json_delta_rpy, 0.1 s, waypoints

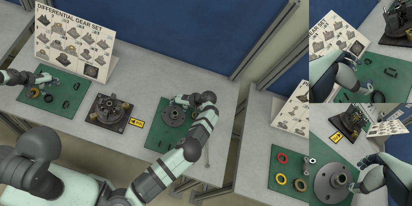R 588 -310 975, 0 1 -100, 17 98 1, 48, tips 13 9 104, 20 70 105, 5 70 105, -8 34 55. L 457 276 983, -3 -23 -97, -91 42 -7, 28, tips 13 -11 99, 13 -68 100, 6 -36 61, -8 -34 55. Base. Camera 33 -221 2039, 45 2 -89, 31 -94 13

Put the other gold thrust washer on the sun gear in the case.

{"right": {"position": {"x": 0.6, "y": -0.9, "z": -0.5}, "rotation": {"roll": -0.1, "pitch": -0.1, "yaw": -0.4}, "thumb": {"thumb_x": 0.1, "thumb_y": -0.2, "thumb_z": 0.0}, "index": {"index_x": 0.0, "index_y": -0.5, "index_z": 0.0}, "middle": {"middle_x": 0.0, "middle_y": 0.2, "middle_z": 0.0}, "ring": {"ring_x": -0.3, "ring_y": 0.0, "ring_z": 0.2}}, "left": {"position": {"x": -4.7, "y": 52.8, "z": -15.1}, "rotation": {"roll": 6.0, "pitch": -1.1, "yaw": -6.6}, "grip": 0.50, "thumb": {"thumb_x": -0.7, "thumb_y": 8.4, "thumb_z": -0.9}, "index": {"index_x": -0.4, "index_y": -7.4, "index_z": -1.5}, "middle": {"middle_x": 0.0, "middle_y": -0.2, "middle_z": -0.1}, "ring": {"ring_x": 0.0, "ring_y": 0.0, "ring_z": 0.9}}, "base": {"forward": -0.1, "left": 0.2, "turn_left": 0.0}}
